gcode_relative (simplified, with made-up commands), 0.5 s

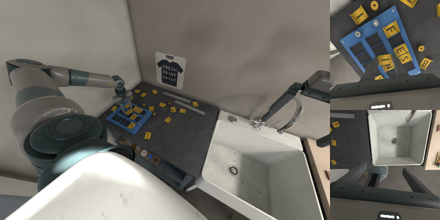R 504 -138 416, 0 0 -100, 0 -100 0, 128. L 379 641 58, 0 0 -100, 99 -17 0, 48. Base. Head 39 48. Camera 116 52 709, 52 42 -75, 63 -78 0

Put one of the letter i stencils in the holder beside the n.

T2 G91 G1 X-4.5 Y-1.7 Z-9.7 A0.0 B-0.1 C11.8 S44.0
